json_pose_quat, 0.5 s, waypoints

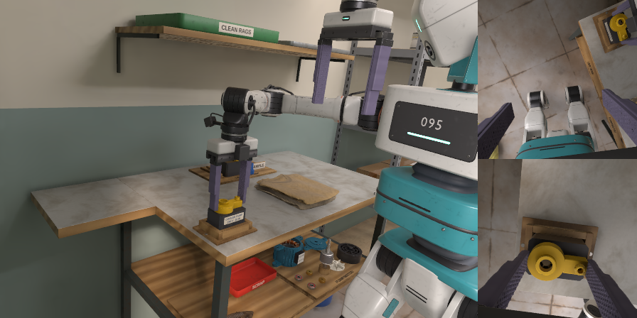R 482 -271 83, 0 0 -100, -97 -24 0, 82. L 368 -50 372, 0 0 -100, 0 -100 0, 128. Base. Camera 862 453 431, -46 -84 -27, -88 46 9
{"right": {"position": [0.482, -0.271, 0.083], "rotation": [0.001, -0.789, 0.615, 0.001], "gripper": 0.082}, "left": {"position": [0.368, -0.050, 0.372], "rotation": [0.000, 1.000, 0.000, 0.001], "gripper": 0.128}, "base": [0.000, 0.000, 0.000]}

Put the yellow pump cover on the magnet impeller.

{"right": {"position": [0.482, -0.271, 0.077], "rotation": [0.000, -0.789, 0.615, -0.001], "gripper": 0.072}, "left": {"position": [0.369, -0.051, 0.371], "rotation": [0.000, 1.000, 0.000, 0.000]}, "base": [0.000, 0.000, 0.001]}
